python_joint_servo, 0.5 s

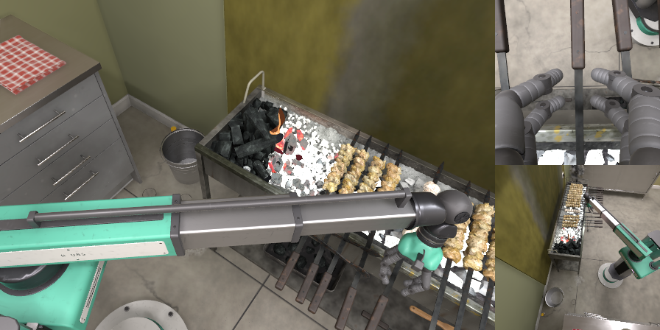R joints 82 215 215 -19 -105 -143, 95 -848 936, -35 22 -91, 52 86 0, 31, tips 18 -24 147, 18 23 146, -18 23 146, -18 -24 146. Torso joints 830. Camera -212 -474 1785, 60 2 -80, 6 -100 2
arm.servo_j([1.425, 0.215, 0.215, -0.338, -1.838, -2.497])
arm.gripper.move(0.031)
arm.move_thumb(0.018, -0.024, 0.147)
arm.move_index(0.018, 0.023, 0.146)
arm.move_middle(-0.018, 0.023, 0.146)
arm.move_ring(-0.018, -0.024, 0.146)
torso.move(0.830)

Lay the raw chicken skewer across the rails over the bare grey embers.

arm.servo_j([1.426, 0.215, 0.215, -0.336, -1.837, -2.497])
arm.move_thumb(0.018, -0.024, 0.146)
arm.move_index(0.018, 0.024, 0.146)
arm.move_middle(-0.018, 0.024, 0.146)
torso.move(0.785)
